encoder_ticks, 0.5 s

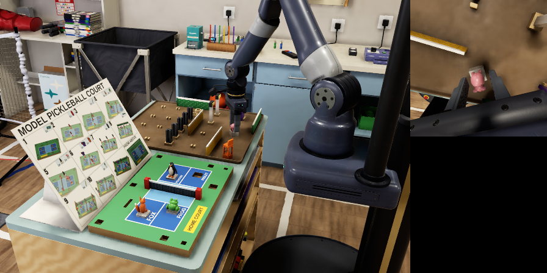R joints 30 43 104 0 33 -61, 391 -190 42, -1 0 -100, 52 -86 0, 41. Torso joints 441. Base. Camera 120 1118 656, 25 -86 -44, -96 -29 1
2387,2534,3236,2043,2425,1359,41,441,0,0,2048

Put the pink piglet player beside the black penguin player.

2386,2556,3235,2042,2403,1360,41,441,0,0,2048
